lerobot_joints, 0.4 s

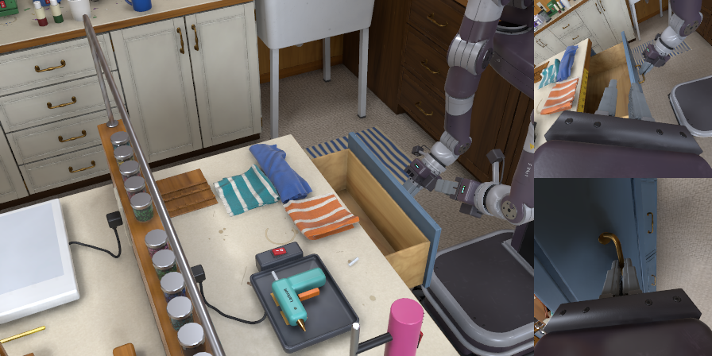R joints -28 71 77 43 23 -56 -84, 384 -102 651, 71 1 -71, -71 -1 -71, 8. L joints 20 60 21 94 -107 -64 150, 418 116 883, 9 -88 -46, -84 18 -51, 24. Torso joints 761. Base. Camera 1129 924 1780, -25 -72 -64, -93 36 -4
{"right_j1.pos": -27.5, "right_j2.pos": 71.3, "right_j3.pos": 77.3, "right_j4.pos": 42.7, "right_j5.pos": 22.9, "right_j6.pos": -55.6, "right_j7.pos": -84.0, "right_grip.pos": 9, "left_j1.pos": 20.2, "left_j2.pos": 59.9, "left_j3.pos": 21.0, "left_j4.pos": 94.2, "left_j5.pos": -106.6, "left_j6.pos": -63.6, "left_j7.pos": 149.9, "left_grip.pos": 25, "t1.pos": 761.2, "forward.pos": 0.0, "left.pos": 0.0, "turn_left.pos": 0.0}

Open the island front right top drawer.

{"right_j1.pos": -29.9, "right_j2.pos": 70.2, "right_j3.pos": 79.4, "right_j4.pos": 44.5, "right_j5.pos": 23.2, "right_j6.pos": -56.7, "right_j7.pos": -82.3, "right_grip.pos": 0, "left_j1.pos": 20.3, "left_j2.pos": 59.9, "left_j3.pos": 21.1, "left_j4.pos": 94.2, "left_j5.pos": -106.6, "left_j6.pos": -63.6, "left_j7.pos": 149.8, "left_grip.pos": 25, "t1.pos": 761.6, "forward.pos": 0.0, "left.pos": 0.0, "turn_left.pos": 0.0}
